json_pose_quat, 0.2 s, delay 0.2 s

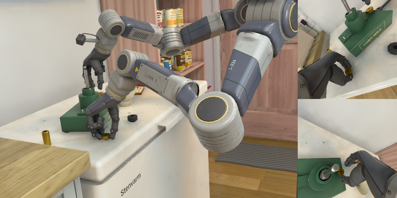R 623 -50 964, 0 1 -100, 79 -61 0, 38, tips 15 20 124, 23 73 126, 7 73 126, -10 40 66, -21 39 60. L 531 168 866, -1 0 -100, -98 19 1, 20, tips 15 -29 124, 24 -62 125, 7 -64 125, -10 -40 63, -21 -39 57. Base. Camera 240 1001 1208, 18 -95 -27, -98 -16 -8
{"right": {"position": [0.623, -0.050, 0.964], "rotation": [0.001, -0.897, -0.442, -0.003], "gripper": 0.038, "thumb": [0.015, 0.020, 0.124], "index": [0.023, 0.073, 0.126], "middle": [0.007, 0.073, 0.126], "ring": [-0.010, 0.040, 0.066], "little": [-0.021, 0.039, 0.060]}, "left": {"position": [0.531, 0.168, 0.866], "rotation": [0.002, 0.637, -0.771, -0.002], "gripper": 0.020, "thumb": [0.015, -0.029, 0.124], "index": [0.024, -0.062, 0.125], "middle": [0.007, -0.064, 0.125], "ring": [-0.010, -0.040, 0.063], "little": [-0.021, -0.039, 0.057]}, "base": [0.000, 0.000, 0.000]}

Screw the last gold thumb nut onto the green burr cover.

{"right": {"position": [0.610, -0.070, 0.968], "rotation": [-0.024, -0.852, -0.520, -0.064], "middle": [0.006, 0.074, 0.125]}, "left": {"position": [0.531, 0.167, 0.883], "gripper": 0.005, "thumb": [0.016, -0.037, 0.123], "index": [0.023, -0.058, 0.124], "middle": [0.006, -0.059, 0.123], "ring": [-0.010, -0.040, 0.059], "little": [-0.020, -0.040, 0.054]}}
